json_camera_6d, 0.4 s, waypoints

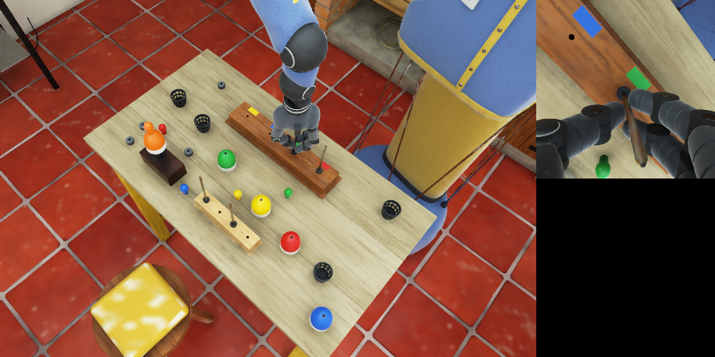R 72 -96 1067, 4 40 92, 100 -6 -2, 0, tips 0 -11 177, 15 12 179, -15 8 177. Base. Camera 992, 2 -47 -88
{"arm": {"position": [0.072, -0.096, 1.067], "rotation": [-0.045, -0.917, 0.397, 0.998, -0.059, -0.023], "gripper": 0.000, "thumb": [0.000, -0.011, 0.177], "index": [0.015, 0.012, 0.179], "middle": [-0.015, 0.008, 0.177]}, "base": [0.000, 0.000, 0.000]}

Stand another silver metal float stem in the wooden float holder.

{"arm": {"position": [0.073, -0.096, 1.067], "rotation": [-0.045, -0.917, 0.397, 0.998, -0.059, -0.023], "gripper": 0.011, "thumb": [0.000, -0.018, 0.177], "index": [0.015, 0.016, 0.178], "middle": [-0.015, 0.016, 0.178]}, "base": [0.000, 0.000, 0.000]}
